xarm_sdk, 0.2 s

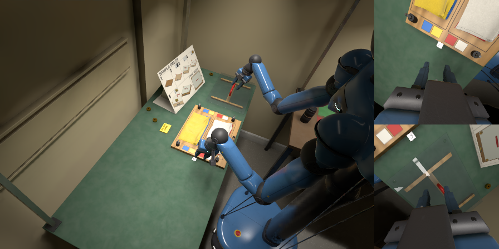R 568 -448 120, 27 10 -96, 93 -28 23, 38. L 474 169 105, 28 -1 -96, -86 -45 -25, 38. Base. Camera 262 783 1069, 30 -58 -75, -83 -55 9
right.set_servo_cartesian([567.7, -448.5, 120.3, 166.2, -9.4, 75.8])
right.set_gripper_position(342)
left.set_servo_cartesian([474.2, 169.2, 105.1, -165.7, -7.9, -64.6])
left.set_gripper_position(342)
base.move(0.0, 0.0, 0.0)

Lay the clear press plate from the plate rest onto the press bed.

right.set_servo_cartesian([580.1, -471.3, 120.0, 166.2, -6.4, 83.3])
left.set_servo_cartesian([482.5, 178.8, 105.9, -165.2, -5.4, -69.2])
base.move(0.1, 0.0, 0.0)
